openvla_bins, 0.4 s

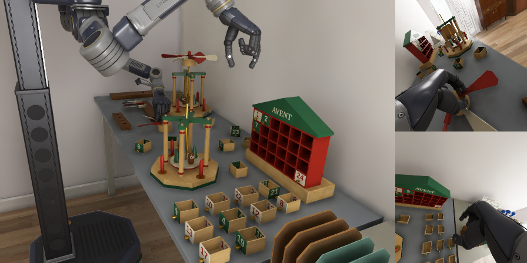R 117 -181 813, -4 93 37, 100 6 -6, 22, tips 15 21 124, 15 73 126, 7 43 74, -10 40 66, -21 39 59. L -198 -64 1529, -11 98 16, -47 -19 86, 16, tips 15 -31 124, 24 -62 126, 6 -61 123, -10 -41 66, -21 -39 59. Base. Camera 568, 4 -93 -37

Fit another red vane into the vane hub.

129 128 129 128 128 128 60 128 128 128 128 128 128 128 128 128 128 128 128 128 128 128 134 105 119 128 128 128 52 128 128 128 129 128 127 128 127 129 128 128 128 128 128 128 128 128 128
